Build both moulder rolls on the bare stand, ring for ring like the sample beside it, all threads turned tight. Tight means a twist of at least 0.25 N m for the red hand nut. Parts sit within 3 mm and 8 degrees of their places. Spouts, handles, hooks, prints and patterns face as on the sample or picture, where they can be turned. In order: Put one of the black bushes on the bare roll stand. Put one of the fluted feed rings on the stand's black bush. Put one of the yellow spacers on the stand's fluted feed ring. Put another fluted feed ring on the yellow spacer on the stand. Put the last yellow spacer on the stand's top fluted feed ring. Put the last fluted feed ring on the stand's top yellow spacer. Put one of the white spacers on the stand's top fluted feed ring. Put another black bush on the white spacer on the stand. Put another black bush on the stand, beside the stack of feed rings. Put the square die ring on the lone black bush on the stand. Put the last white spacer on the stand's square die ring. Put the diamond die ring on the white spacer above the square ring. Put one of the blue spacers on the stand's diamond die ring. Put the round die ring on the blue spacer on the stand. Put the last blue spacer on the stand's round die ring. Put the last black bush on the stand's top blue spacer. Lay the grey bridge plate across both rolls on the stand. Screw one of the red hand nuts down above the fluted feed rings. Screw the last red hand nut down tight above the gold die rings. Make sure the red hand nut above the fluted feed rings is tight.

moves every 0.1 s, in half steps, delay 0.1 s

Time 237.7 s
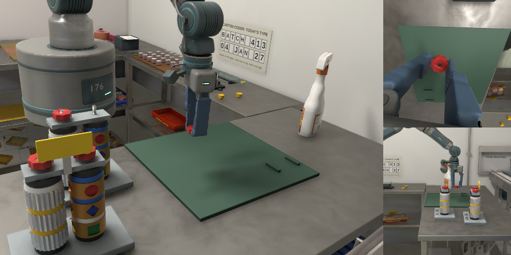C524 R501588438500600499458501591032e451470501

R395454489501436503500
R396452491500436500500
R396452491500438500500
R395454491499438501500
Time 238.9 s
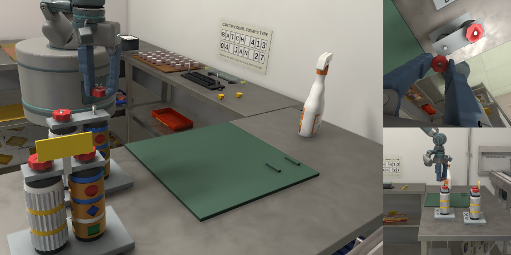C524 R448569432499600500401499514032e421449506

hold
hold
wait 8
R502498502
hold
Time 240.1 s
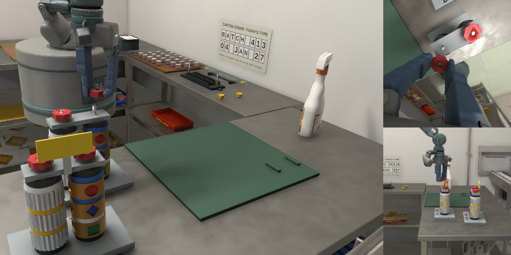C524 R448569432499600500401499514032e421449505

hold
R500496502
hold
hold
R496500486
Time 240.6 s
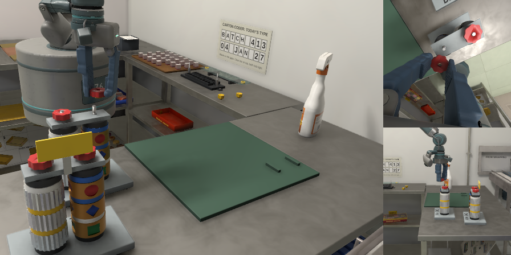C524 R448569432499600500401499514032e421449505

R494502473
R493504469
R496504476
R498504486
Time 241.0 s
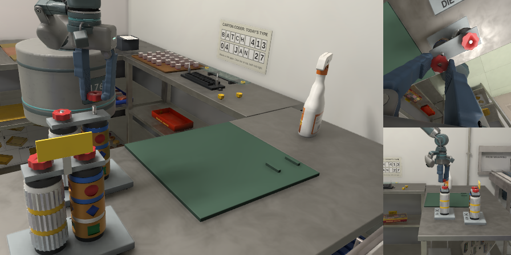C524 R447570427499600500401499514032e421453501

R499502494
R500502500
R498504502
R499508504
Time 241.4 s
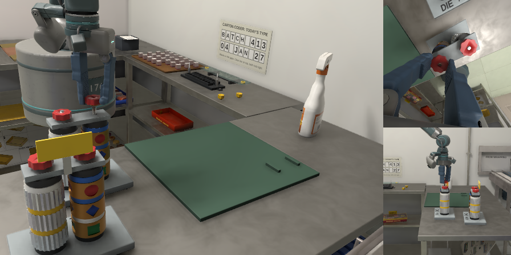C524 R447571425499600500401499514032e421454500

R498510502
R501506504
hold
hold
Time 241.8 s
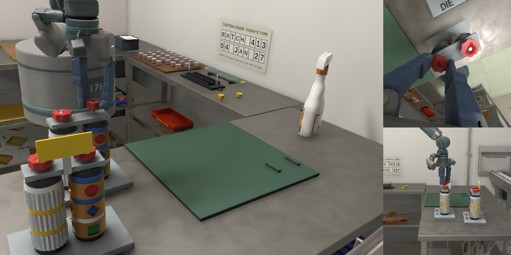C524 R447573425499600500401499514032e421454500

hold
R498498502
hold
hold
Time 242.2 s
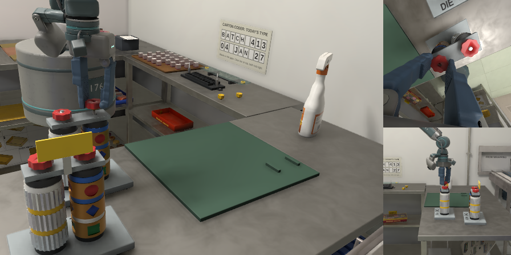C524 R447573425499600500401499514032e421454500

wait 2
R500504502
R500510502
R500512502
R500506500
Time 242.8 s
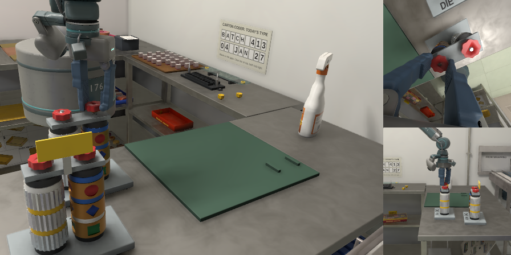C524 R447575425499600500401498514032e422455499

hold
R500504502500504498500
R501504506500530498500
R504504510498562498500
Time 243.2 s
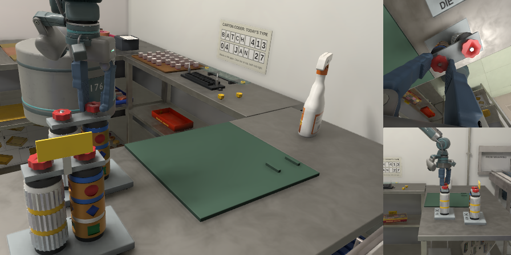C524 R447575425498600500402498521032e422455499

R507504513498592498500
R509504514499612498500
R511504512499620498500
R514504509499622498500
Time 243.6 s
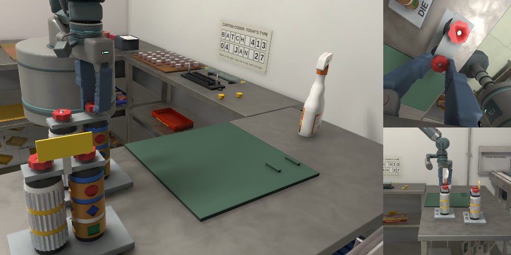C524 R449575428499600501440499580032e423455500

R515504506498622499500
R516504503498624499500
R515504499498622500500
R514504496498622500500
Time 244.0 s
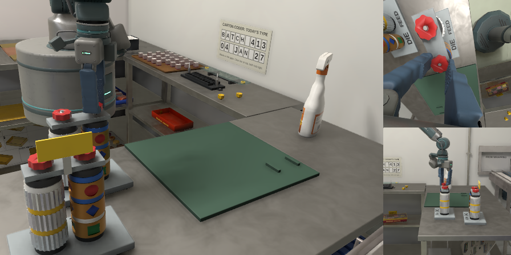C524 R452575428499600501519499598032e424455500

R513504491498622500500
R510504489498622501500
R508504487498622501500
R505504486499622501500
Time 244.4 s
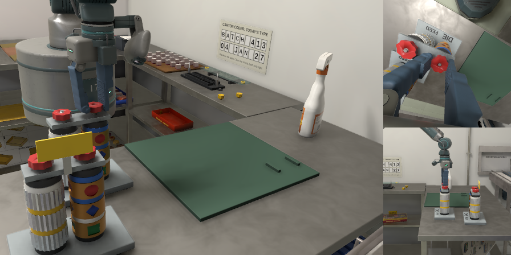C524 R455575426500600501586500551032e425457499

R502504485499622502500
R499504485499622502500
R494504485500622502500
R491504487500622502500
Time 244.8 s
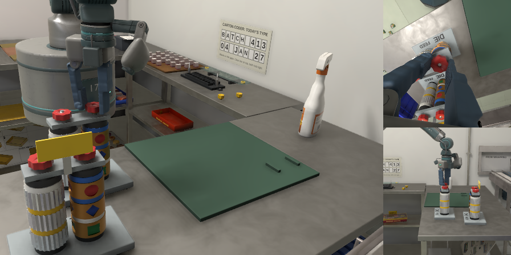C524 R454575422500600500592500460032e425458497

R488504489501622502500
R486504492501622502500
R485504495501622501500
R482504497502622501500
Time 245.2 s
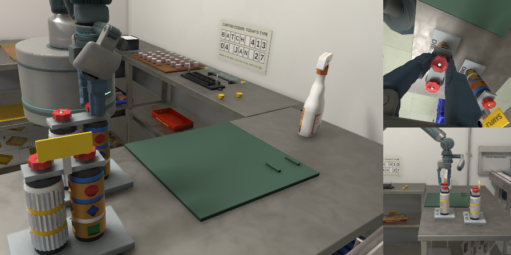C524 R452575420500600499541500409032e424459496

R482504501502624501500
R483504505502624500500
R484504508502622500500
R486504511502620500500
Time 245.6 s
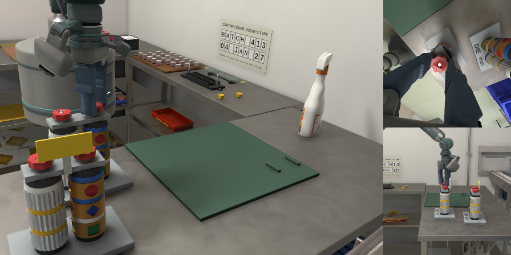C524 R448575421499600499450499413032e423458496

R490504511502606499500
R493504510502586499500
R496504507501552499500
hold
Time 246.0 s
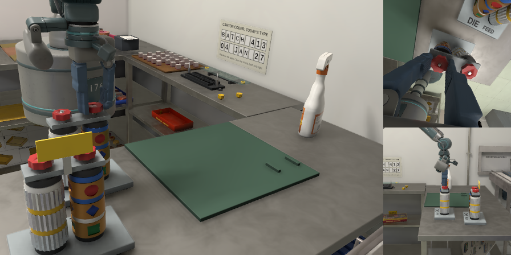C524 R447575422499600499415499447032e422457497

hold
hold
R501504503501502498512
hold
hold
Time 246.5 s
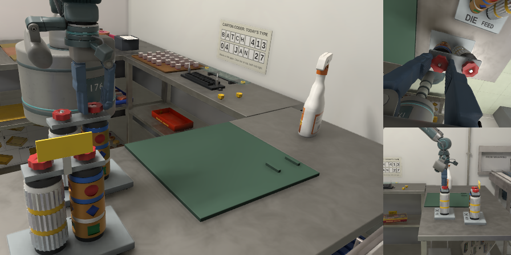C524 R447575422499600499414499449038e422457497

hold
hold
hold
R499496502500492500500
R497494498500476500500
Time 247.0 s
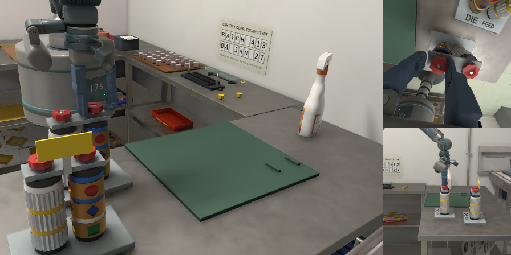C524 R447576422500600500414500449044e422457497

R499494490500448500500
R506494487500412500500
R515496489500386500500
R519498495500376500500
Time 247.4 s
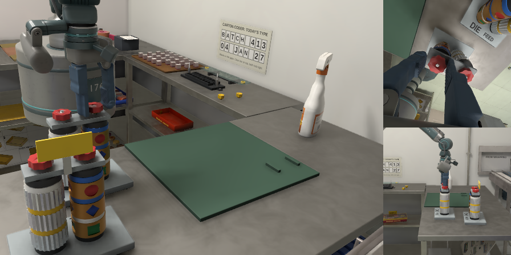C524 R448576420500600500445500417044e423459495

R521498501500374500500
R522496505500374500500
R520496507498376500500
R518498511498376500500
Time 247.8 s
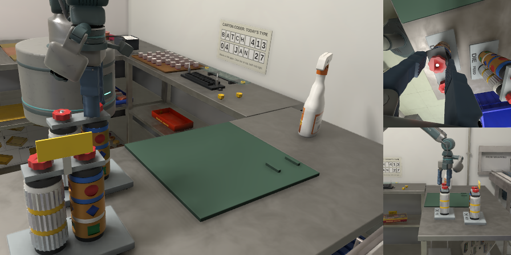C524 R452576419499600501528501404044e425460495

R515498515501376498500
R513496519501374498500
R509496522500374500500
R505496525500374500500
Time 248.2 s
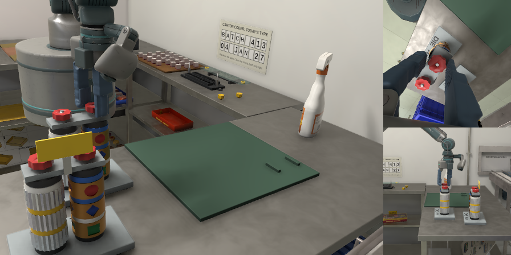C524 R456576422499600500595501470044e426459497

R500496525500376500500
R494498525500376500500
R491498523500376500500
R488498521500376500500
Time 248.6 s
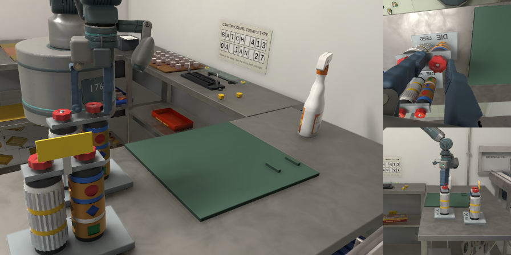C524 R455576426499600499590501544044e426456499

R485498516500376500500
R479496513500374500500
R478496510500374500500
R478496504500374500500
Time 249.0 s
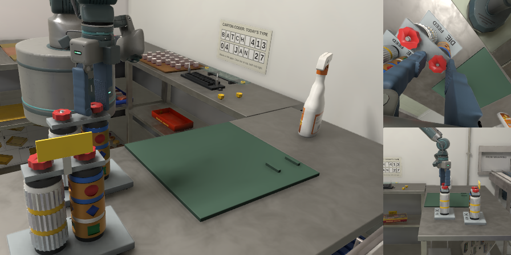C524 R452576429500600499524501597044e424454501

R480498501502376502500
R478498496502376502500
R480498492500376500500
R482496488500374500500
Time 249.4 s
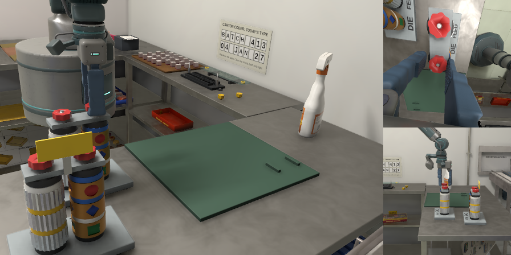C524 R447576428500600500434500575044e422454500

R491496486500392500500
R502498489498424501500
R505498496498458501500
R504496501498482501500
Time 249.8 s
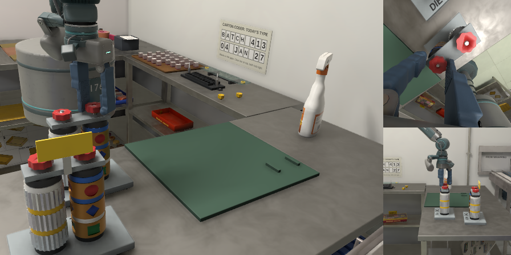C524 R447576425499600500404499527044e422455499

R501496502500496500478
hold
hold
hold
